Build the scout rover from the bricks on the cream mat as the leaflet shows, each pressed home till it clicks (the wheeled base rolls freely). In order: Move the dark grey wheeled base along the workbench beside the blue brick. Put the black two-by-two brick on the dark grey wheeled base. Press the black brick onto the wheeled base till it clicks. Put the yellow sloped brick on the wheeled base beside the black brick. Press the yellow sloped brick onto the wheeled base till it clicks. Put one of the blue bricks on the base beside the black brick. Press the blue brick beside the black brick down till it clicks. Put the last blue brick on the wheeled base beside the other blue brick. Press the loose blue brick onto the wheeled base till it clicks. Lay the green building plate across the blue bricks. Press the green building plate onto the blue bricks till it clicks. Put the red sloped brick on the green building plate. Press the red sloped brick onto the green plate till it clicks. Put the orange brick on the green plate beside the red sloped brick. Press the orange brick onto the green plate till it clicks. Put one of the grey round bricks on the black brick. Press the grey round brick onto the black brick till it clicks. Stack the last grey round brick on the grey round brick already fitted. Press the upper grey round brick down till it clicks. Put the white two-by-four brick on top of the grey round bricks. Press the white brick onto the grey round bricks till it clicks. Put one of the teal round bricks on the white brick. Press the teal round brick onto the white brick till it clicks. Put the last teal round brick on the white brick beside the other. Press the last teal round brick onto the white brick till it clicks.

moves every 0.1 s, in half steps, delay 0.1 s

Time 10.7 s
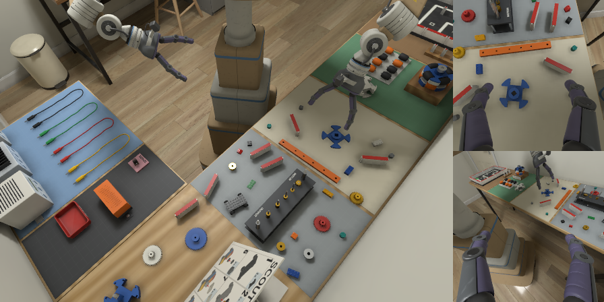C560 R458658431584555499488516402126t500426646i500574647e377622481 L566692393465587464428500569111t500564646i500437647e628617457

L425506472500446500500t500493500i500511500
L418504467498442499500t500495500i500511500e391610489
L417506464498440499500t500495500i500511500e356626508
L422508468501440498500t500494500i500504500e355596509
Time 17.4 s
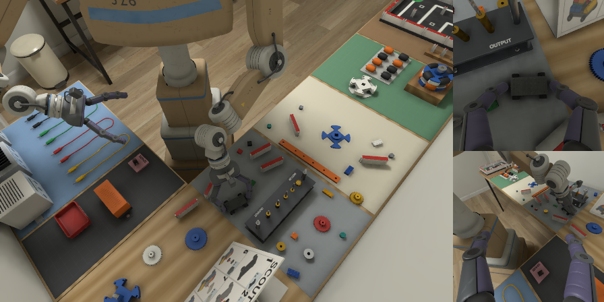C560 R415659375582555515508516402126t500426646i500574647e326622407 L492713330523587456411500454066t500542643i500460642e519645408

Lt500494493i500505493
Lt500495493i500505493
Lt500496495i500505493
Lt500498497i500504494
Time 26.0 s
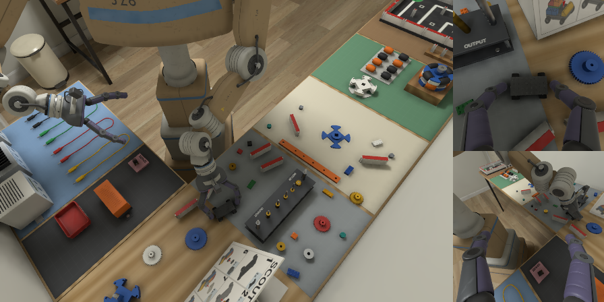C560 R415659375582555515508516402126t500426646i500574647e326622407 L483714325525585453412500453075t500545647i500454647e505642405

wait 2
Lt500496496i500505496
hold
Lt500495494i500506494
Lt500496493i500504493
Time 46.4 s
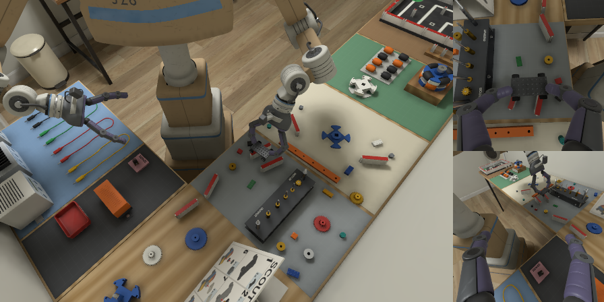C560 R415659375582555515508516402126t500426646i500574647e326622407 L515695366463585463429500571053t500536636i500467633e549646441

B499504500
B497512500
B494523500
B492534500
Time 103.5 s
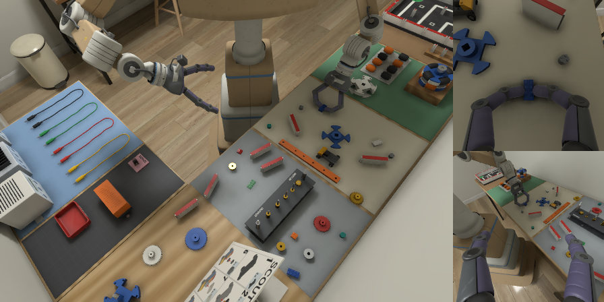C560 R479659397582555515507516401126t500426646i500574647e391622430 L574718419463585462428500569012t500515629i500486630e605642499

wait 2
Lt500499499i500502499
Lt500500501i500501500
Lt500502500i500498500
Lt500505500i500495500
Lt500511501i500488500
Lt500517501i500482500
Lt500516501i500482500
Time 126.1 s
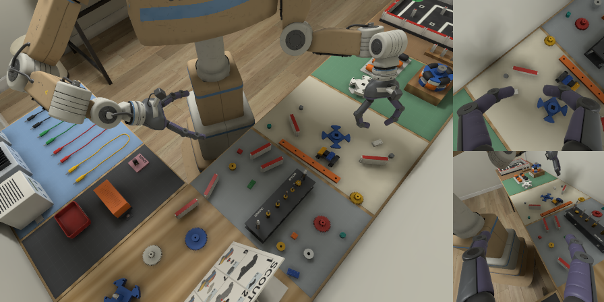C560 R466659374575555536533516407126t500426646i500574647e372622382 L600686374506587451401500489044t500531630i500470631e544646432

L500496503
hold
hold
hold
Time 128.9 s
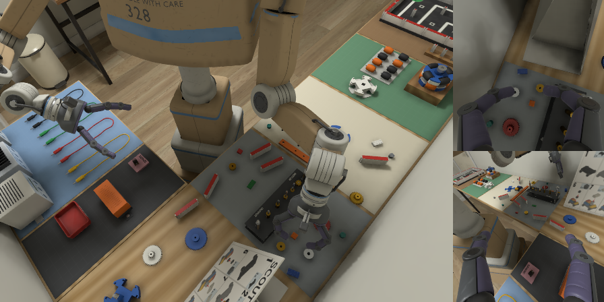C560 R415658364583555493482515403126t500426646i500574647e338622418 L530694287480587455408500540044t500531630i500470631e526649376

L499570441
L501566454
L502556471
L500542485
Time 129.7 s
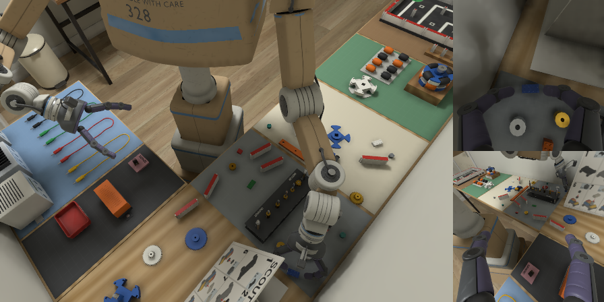C560 R415659363583555493482516403126t500426646i500574647e338622418 L530712278480587454408500540044t500531630i500470631e537645369

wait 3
L499496502
L498496501
hold
hold
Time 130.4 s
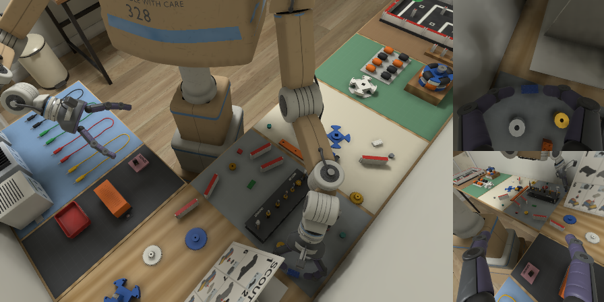C560 R415659363583555493482516403126t500426646i500574647e338622418 L530712277480587454408500540044t500531630i500470631e537645369

hold
L499504502
L499512504
L501518502500502500500
L501520502
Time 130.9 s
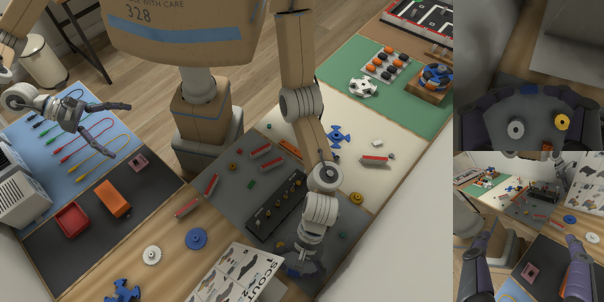C560 R415659363583555493482516403126t500426646i500574647e338622418 L530715278480587455409500541044t500531630i500470631e537644368

L501518504
L501512504
L501506502
hold
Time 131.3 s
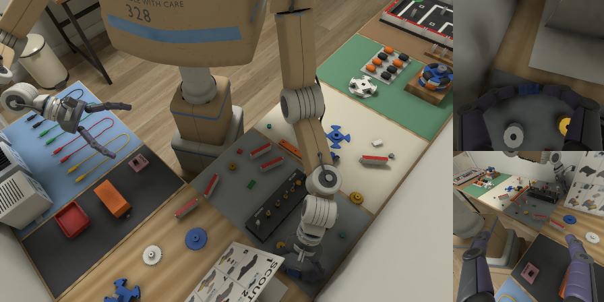C560 R415658364583555493482516403126t500426646i500574647e338622418 L530718278480587454409500541043t500531630i500471630e538643367

hold
hold
Lt500494500i500504500
hold
hold
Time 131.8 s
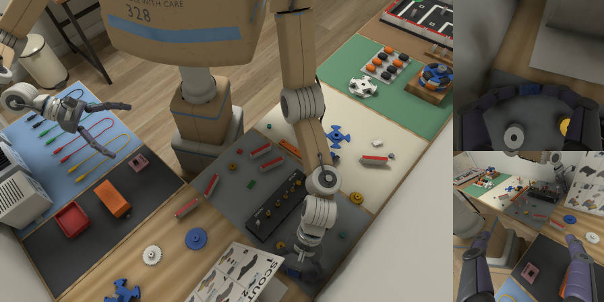C560 R415659363583555493482516403126t500426646i500574647e338622418 L530718277480587454409500541038t500526630i500472630e538643367

Lt500497500i500505500
Li500504501
Lt500502500i500500501
Lt500499499i500504499
Lt500495498i500509497
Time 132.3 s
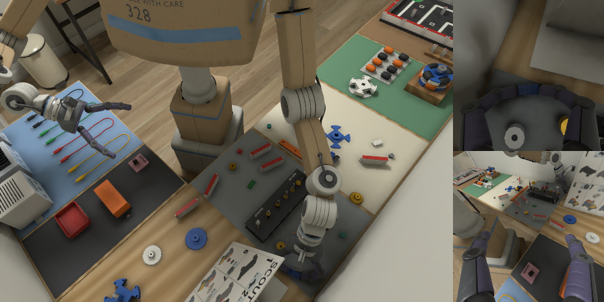C560 R415659363583555493482516403126t500426646i500574647e338622418 L530718278480587455409500541032t500524629i500476629e538643367

Lt500493497i500513495
Lt500494498
Lt500493498i500510497
Lt500494499i500508498
Lt500493498i500510497
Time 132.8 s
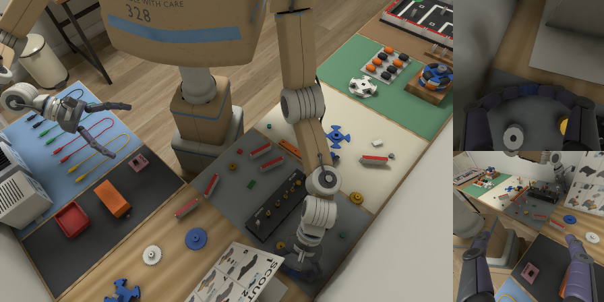C560 R415659364583555493482516403126t500426646i500574647e338622418 L530718278480587455409500541027t500522629i500479629e538643367

hold
Lt500492498i500511496
L499488502
L499472502498496499500
L500448508498484499500t500495498i500508497
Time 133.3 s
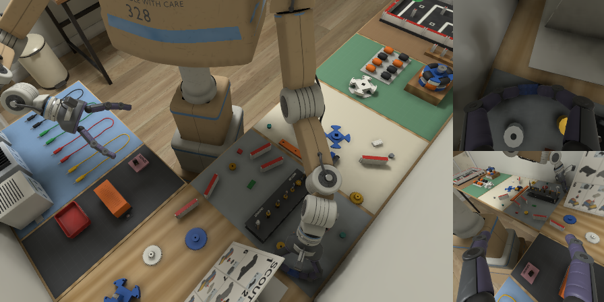C560 R415659363583555493482516403126t500426646i500574647e338622418 L530716278480587454408500540026t500521630i500478630e537644368

L502426520500464500500t500498499i500505499
L503414537500448500500t500497498i500506498
L503412551500442500500t500495498i500508497
L502416561500440500500t500494497i500509496
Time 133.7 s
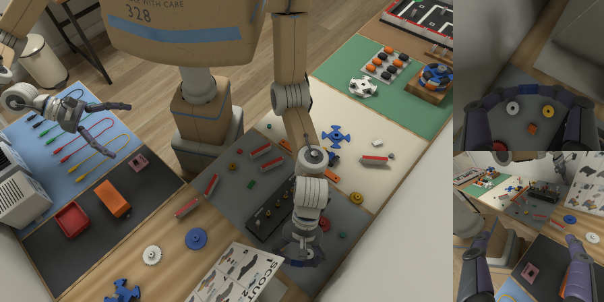C560 R415659364583555493482516403126t500426646i500574647e338622418 L531697286500587450400500501027t500522630i500478630e532651382

L501428563500444500500i500510495
L501444559500456500500t500493497i500512495
L503464545502472501500
L504480526502484501500
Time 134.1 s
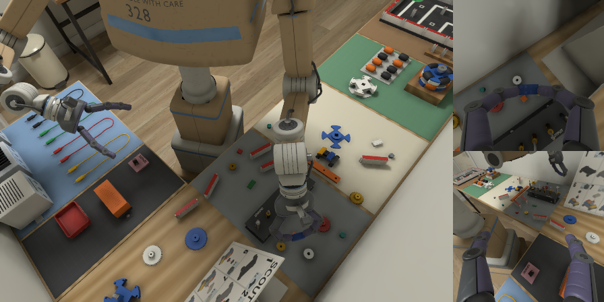C560 R415658364583555493482516403126t500426646i500574647e338622418 L532687297513587452403500474027t500522630i500479630e544651388

L503490511
Lt500495498i500508497
Lt500497499i500504499
hold
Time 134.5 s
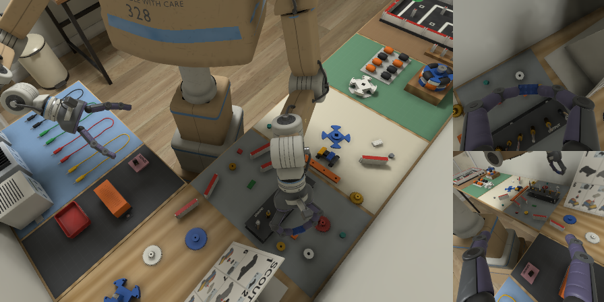C560 R415659363583555493482516403126t500426646i500574647e338622418 L532686298514587452404500471027t500522630i500478630e546651388

Li500505498
hold
L501498502
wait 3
B498498507
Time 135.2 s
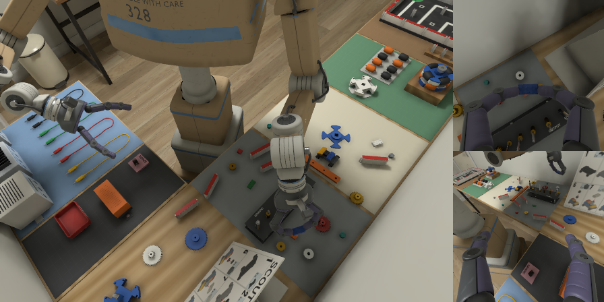C560 R415659363583555493482516403126t500426646i500574647e338622418 L532686298514587452404500471028t500522630i500478630e546651388

B494495520
B490491535
L501496504 B487488547
B484485557
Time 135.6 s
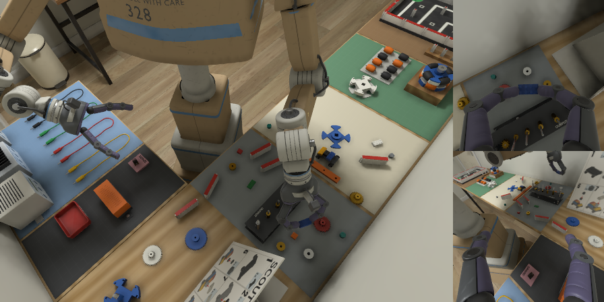C560 R419659364584555500490516402126t500426646i500574647e337622411 L540686307518587454407500464028t500522630i500478630e547651401

B482483565
B481482571
B480481573
B481482569
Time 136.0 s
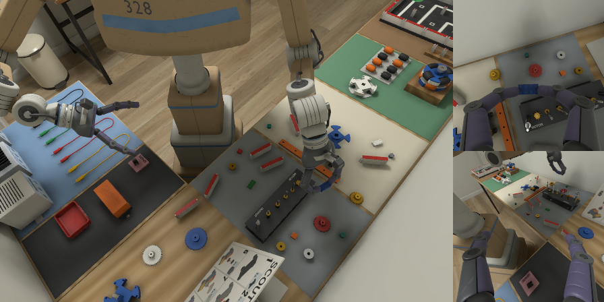C560 R427658366582555517510516402126t500426646i500574647e338622395 L558686335527587458416500446028t500522630i500478630e545651429

B482483566
B484485559
B487488548
B490491535
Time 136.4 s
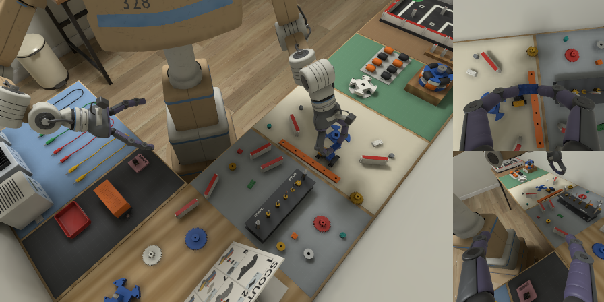C560 R434658369577555532528516405126t500426646i500574647e341622381 L568686363534587464428500431028t500522630i500478630e539651451

B494494521
hold
hold
hold
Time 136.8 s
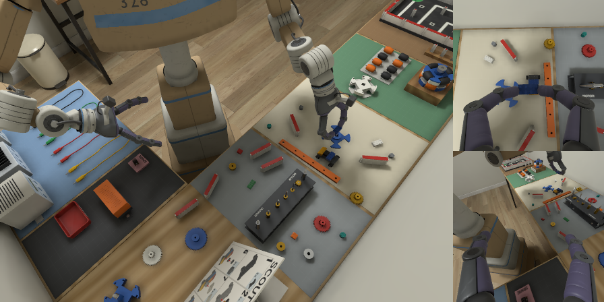C560 R436659370575555536533516407126t500426646i500574647e342622378 L570686371536587466431500427028t500522630i500478630e537651456

hold
hold
hold
hold
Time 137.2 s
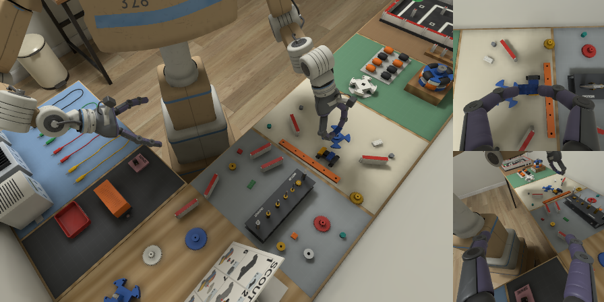C560 R436659370576555536533516407126t500426646i500574647e342622379 L570686371536587466431500427028t500522630i500478630e537651456

hold
L503510497
L506528492
L511550482
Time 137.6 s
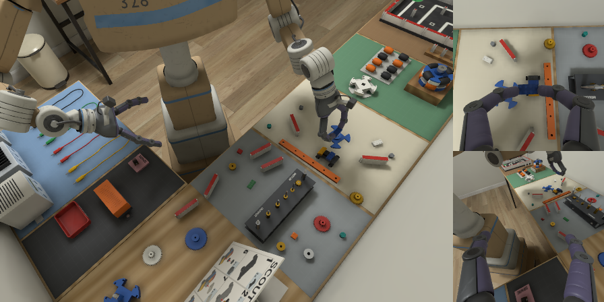C560 R436659370576555536533516407126t500426646i500574647e342622379 L572691370536587466431500427028t500522630i500478630e536651455

L514568474t500496498i500506498
L515574472t500495498i500507497
L514574474t500495497i500509496
L508558485t500494497i500510496
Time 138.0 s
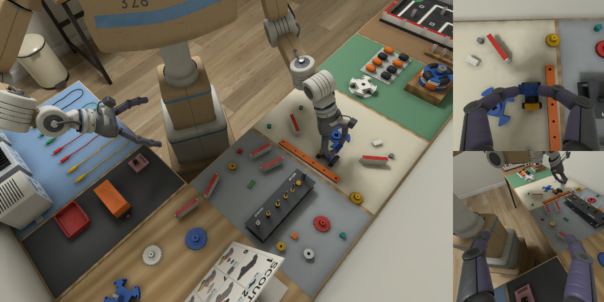C560 R436659370576555536533516407126t500426646i500574647e342622379 L575707363536587467431500427027t500522630i500478630e533651448

L504536496t500493497i500511496
L501516499i500512495
Lt500495498i500508497
L500498503t500497499i500505499
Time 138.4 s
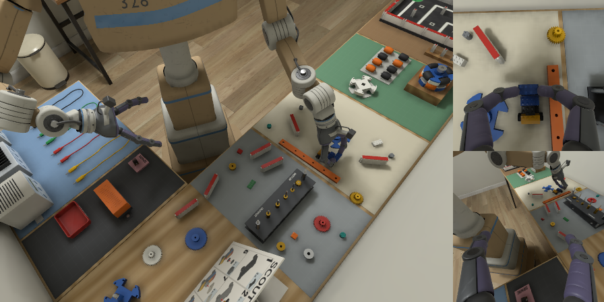C560 R436659370576555536533516407126t500426646i500574647e342622379 L575710363536587466431500427027t500522630i500479630e532651447

hold
Li500505498
hold
L499500501
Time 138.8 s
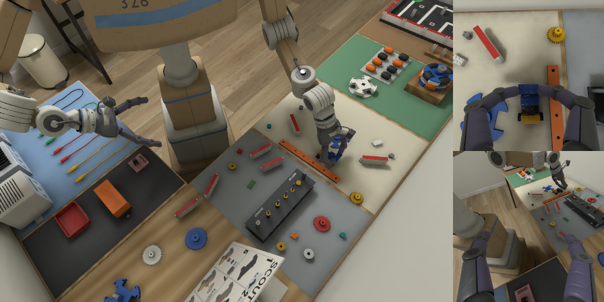C560 R436659370576555536533516407126t500426646i500574647e342622379 L575711363536587466431500427028t500522630i500478631e532651447

L496504501499498501500
L494508503
L498512504
L500508503
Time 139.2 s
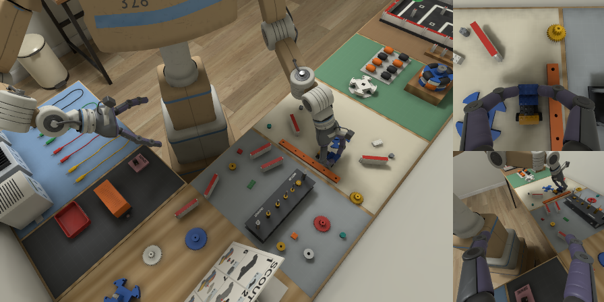C560 R436659370576555536533516407126t500426646i500574647e342622379 L574713363536587466432499427028t500522630i500478631e531651447

hold
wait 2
L497498503
L496500504
hold
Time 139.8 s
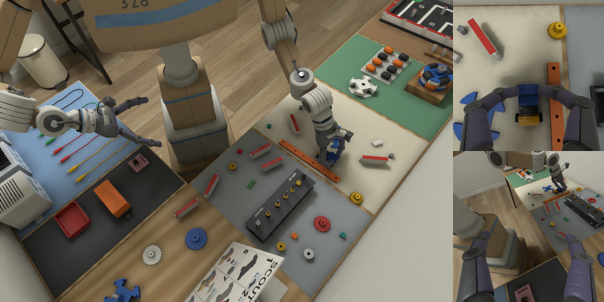C560 R436659370576555536533516407126t500426646i500574647e342622379 L574714363536587466432499427028t500522630i500478631e531651447

hold
hold
L500500503
L500502503
L500502503
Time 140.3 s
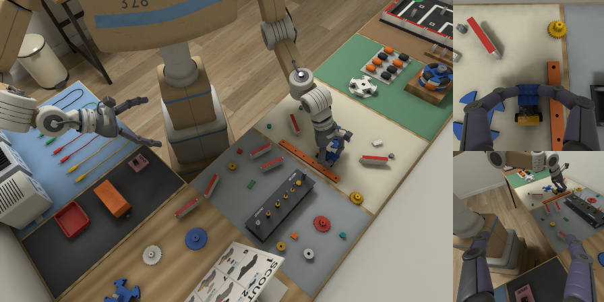C560 R436659370576555536533516407126t500426646i500574647e342622379 L574714363536587466432499427027t500522630i500478630e530651447

L501502501
L503502503i500507497
L503500506t500495498i500508497
L503500506t500494498i500509497
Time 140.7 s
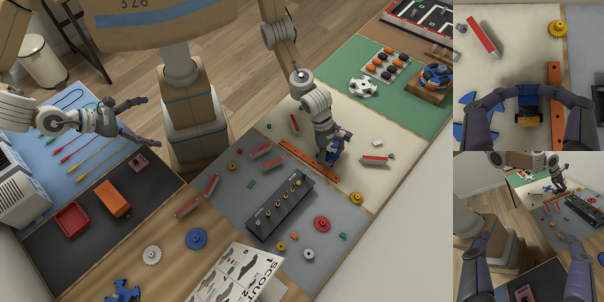C560 R436659370576555536533516407126t500426646i500574647e342622379 L574714363536587466432499427027t500522630i500479630e530651447

Lt500493497i500510496
Li500511496
Lt500492497
hold
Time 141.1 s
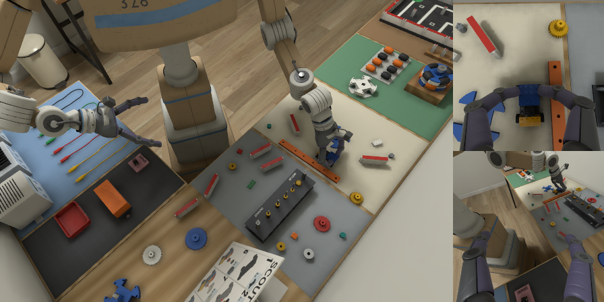C560 R436659370576555536533516407126t500426646i500574647e342622379 L574714363536587466432499427026t500522630i500479629e530651447

Lt500494498i500508497
L501498504t500498499i500503499
Lt500501500i500499500
L501496501t500503500i500497500
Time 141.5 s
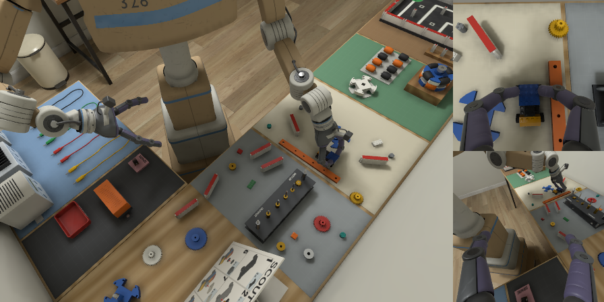C560 R436659370576555536533516407126t500426646i500574647e342622379 L574714364536587466432499427028t500523630i500479630e530651447

L501494501t500503500i500497500
L501484501
L499474501e511498503
L499478501i500499500
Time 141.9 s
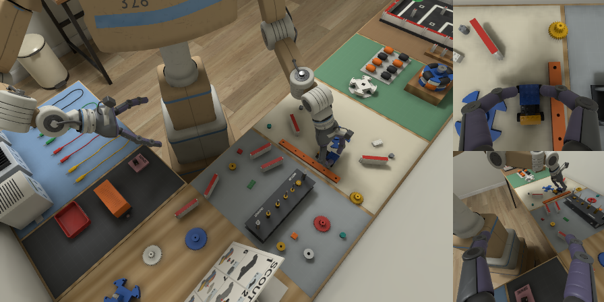C560 R436659370576555536533516407126t500426646i500574647e342622379 L574711364536587466432499427034t500526630i500476630e531651448

Li500499500
hold
hold
L501496501t500494501i500504501
L501496501500500497500
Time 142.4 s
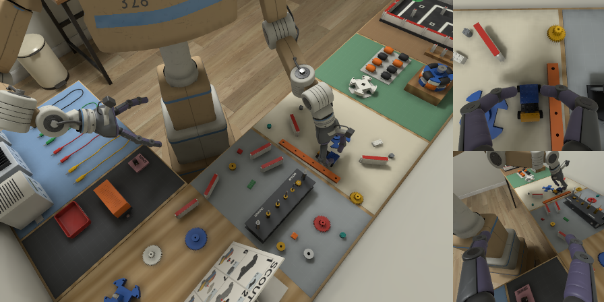C560 R436659370576555536533516407126t500426646i500574647e342622379 L574710364536587466432499427033t500525630i500475630e532651448

Lt500495500i500504500
Li500505500
Lt500498500i500505500
Lt500498500i500505500
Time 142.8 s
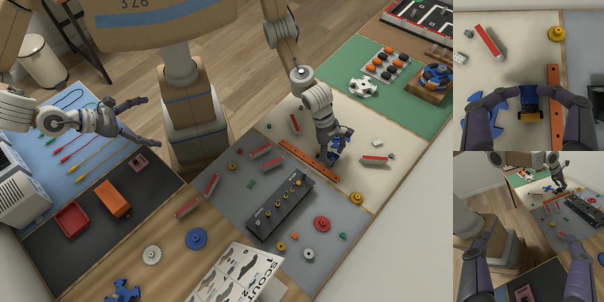C560 R436659370576555536533516407126t500426646i500574647e342622379 L574710364537586466432500427022t500520630i500481631e532651448

Lt500497500i500505500
Lt500497500i500505500
Lt500496500i500505500
L501498501t500496500i500505500
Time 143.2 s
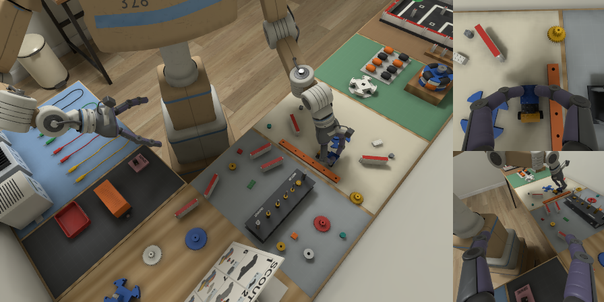C560 R436659370576555536533516407126t500426646i500574647e342622379 L574710364537586466432500427011t500516630i500488631e532651448

L501502501t500496500i500505500
L499506501t500496500i500505500
L499510501t500496500i500505500
L500514503t500496500i500505500
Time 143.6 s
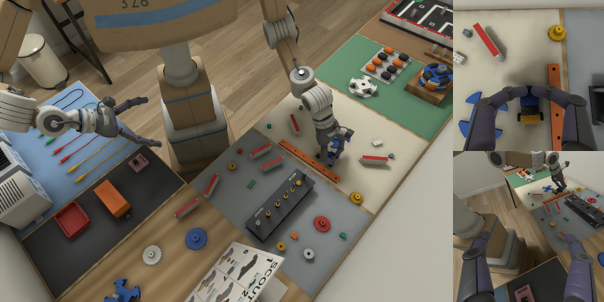C560 R436658370576555536533516407126t500426646i500574647e342622379 L574712363537586466432500427002t500511630i500493630e532651447

L500518506t500497500
L498524504t500497501
L498530504
L498532507t500498502
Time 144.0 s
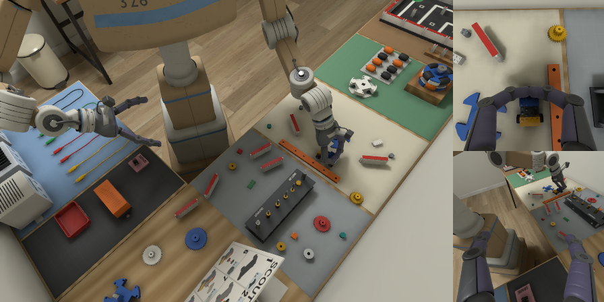C560 R436658370576555536533515407126t500426646i500574647e342622378 L575712363538586465432500427000t500507628i500494628e532651446

L497532508
L498530510
L498518510t500502501i500501501
L498506510t500497499i500508497
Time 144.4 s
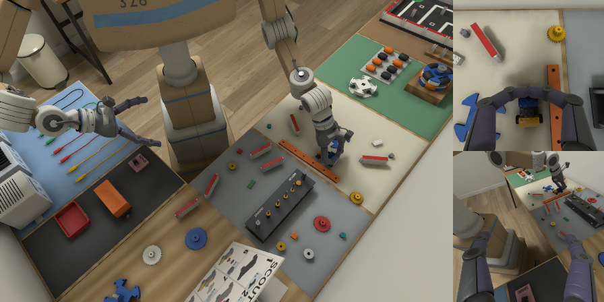C560 R436659370576555536533516407126t500426646i500574647e342622378 L574712363537586465432500427000t500507628i500494628e532651446

L501492507t500492496i500514492
L500480506t500490494i500516490
L498480504t500489493i500516489
Lt500490494i500517489
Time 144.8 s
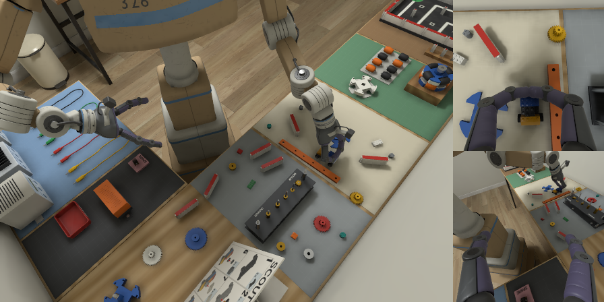C560 R436659370575555536533516407126t500426646i500574647e342622379 L574710363537586466432500427000t500506628i500495628e532651448

hold
Lt500490494
Lt500489493
L499492501t500490493i500516489
L493478501500504500500t500498497i500506494
